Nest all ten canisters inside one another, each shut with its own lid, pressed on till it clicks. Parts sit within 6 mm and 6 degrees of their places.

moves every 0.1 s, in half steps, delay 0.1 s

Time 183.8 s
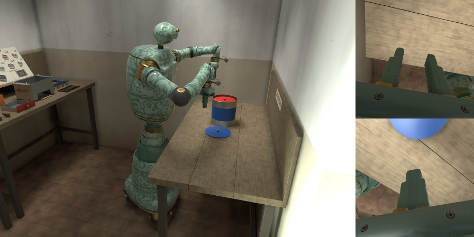C523 R542630609500600500558500419000e505594549 L572617737500600500472500404033e527575793

R542556515
R553566518
R558574518e514568551
R558576518e511570556
R558576518e510564558
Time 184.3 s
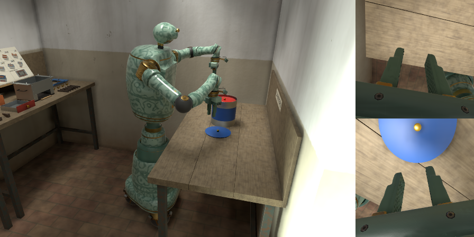C523 R555647613499600500558501419033e509606558 L572617737500600500473500404033e527575793

R556572517e509554557
R544558514e506540549
R531542510e504528535
R515522505499500497500
hold
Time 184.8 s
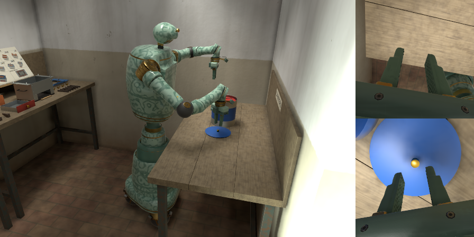C523 R566662617499600500558501419033e511618571 L572617737500600500472500404033e527575793

hold
hold
R500516500
R500534500
R500542500
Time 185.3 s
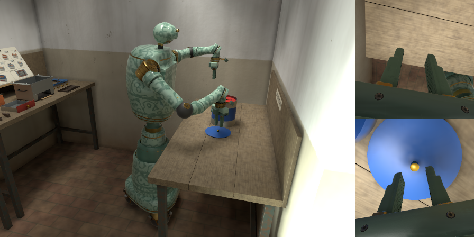C523 R567666617500600500558500419033e510621573 L572617737500600500472500404033e527575793

R500542500
R500534500
R498522499
R498508499
R498502499
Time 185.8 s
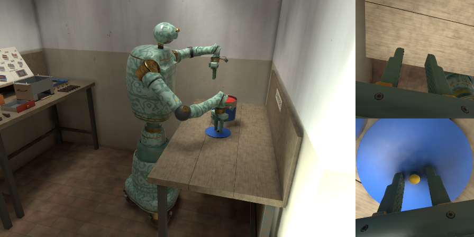C523 R567674617500600500558500419033e508625575 L572617737500600500472500404033e527575793

hold
R500500500500500500467
hold
hold
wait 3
R498476499
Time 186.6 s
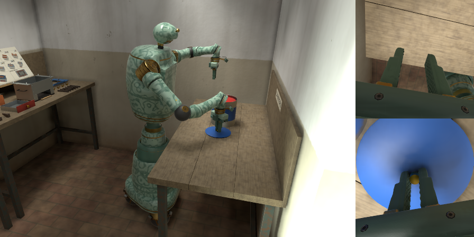C523 R567674617500600500558500419013e508625575 L572617737500600500472500404033e527575793

R498448499
R500422500
R499406502
R499396502e529440480
R497394501
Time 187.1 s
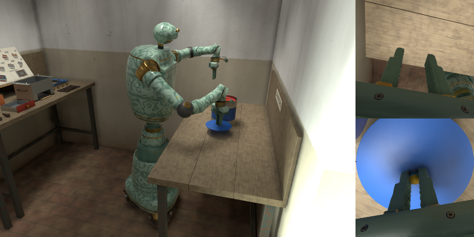C523 R567657617501600500558500419013e514614570 L572617737500600500472500404033e527575793

R497394501
R499394502
R499396502e526418488
R502402505e522422495
R509422518e524436511
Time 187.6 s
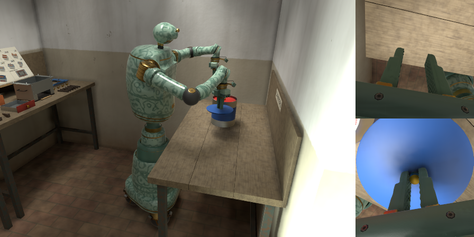C523 R567632617501600500558500419013e519597566 L572617737500600500472500404033e527575793

R519444535
R532470559
R543486578
R550494587e540496594
R546496586e534500598
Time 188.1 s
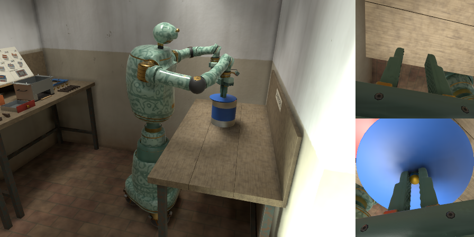C523 R573619629499600500558500419013e528584577 L572617737500600500472500404033e527575793

R538498571
R527498550501500498500
R514500526
hold
hold
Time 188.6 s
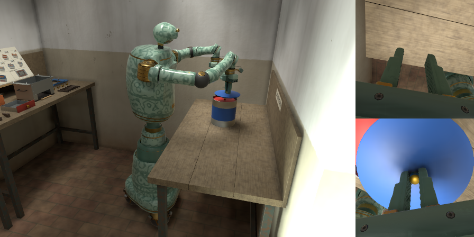C523 R582618645500600500558500419013e533583595 L572617737500600500472500404033e527575793

R498498499
R498500504
R497506521
R497516540
R495526553
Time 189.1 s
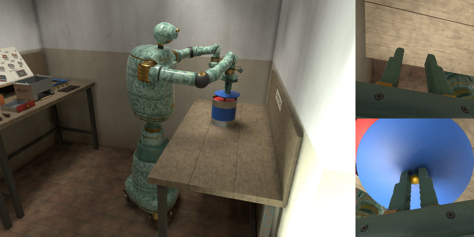C523 R582619647500600500558500419013e534584597 L572617737500600500473500404033e527575793

R495532553
R496532536
R497528516
R497524505e496526505
R497520501
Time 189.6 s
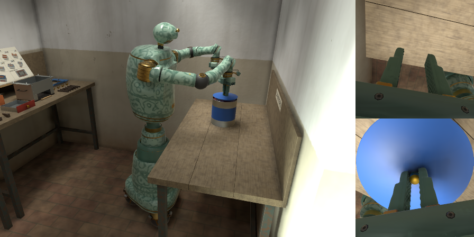C523 R581627657500600500558500419013e534588605 L572617737500600500472500404033e527575793

R500518500
R501518498
R498522499
R498528499
R501528498
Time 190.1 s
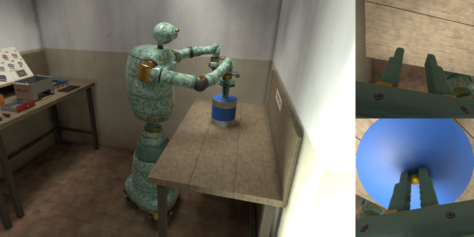C523 R581630657501600500558499419013e533592605 L572617737501600500472500404033e527575793

hold
hold
hold
R500516500500500500500
R498506499
R498500499
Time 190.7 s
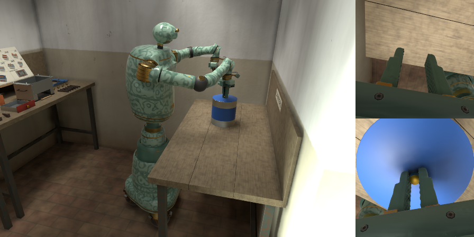C523 R581630657501600500558499419013e533592605 L571617737501600500472500404033e527575793

R500496500
R500494500
hold
hold
R498498499
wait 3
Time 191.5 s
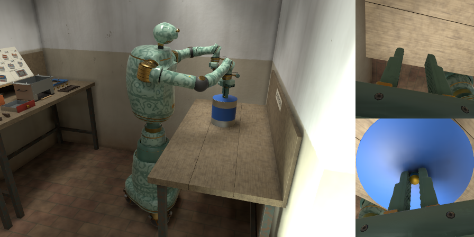C523 R581630657501600500558499419013e533592605 L572617737500600500472500404033e527575793

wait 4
R498498499500500500510
R498498499500500500506
hold
hold
R500494500
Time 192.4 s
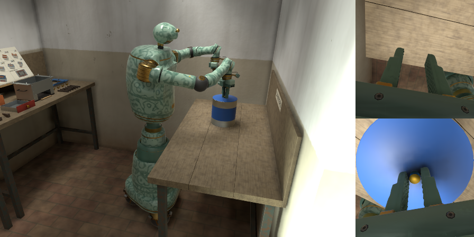C523 R581630657501600500558499419019e533591605 L572617737500600500472500404033e527575793

R496470498
R491448491500500500540
R482444472500500500540
R472454447501500503540
R459466423501500503540
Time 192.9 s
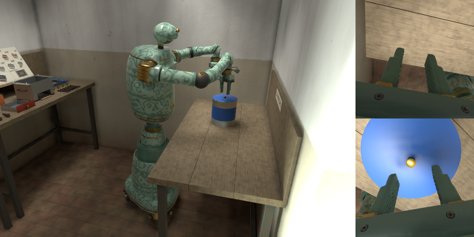C523 R579620653501600500558499419059e534585601 L572617737500600500472500404033e527575793

R449474410500500500540e478486397
R446478404500500500521e469490397
R446480404499500502500e463488401
R447480405e457484407
R451482411e452476414
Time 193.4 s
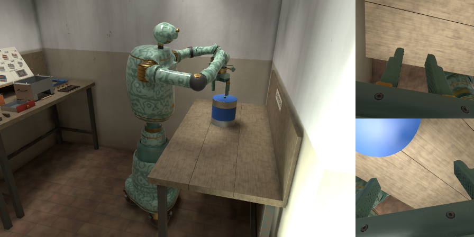C523 R566614630501600501558500419110e527581575 L572617737500600500472500404033e527575793

R460482426e454470428
R467488447
R484494473
R495498491
hold
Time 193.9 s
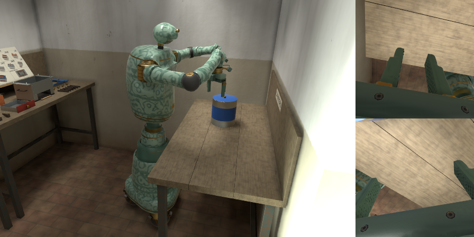C523 R558611616501600501558500419110e518577559 L572617737500600500473500404033e527575793

hold
hold
hold
hold
hold
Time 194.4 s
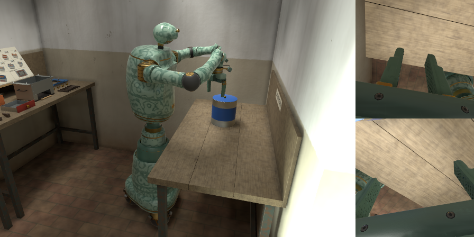C523 R558611616500600500558500419110e518577559 L572617737500600500472500404033e527575793

hold
hold
hold
hold
hold
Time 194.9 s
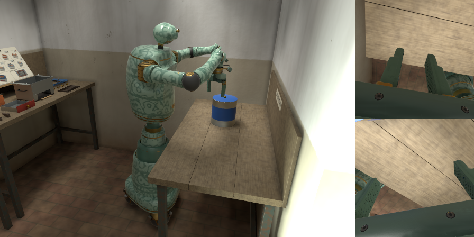C523 R558611616500600500558500419110e518577559 L572617737500600500472500404033e527575793

done
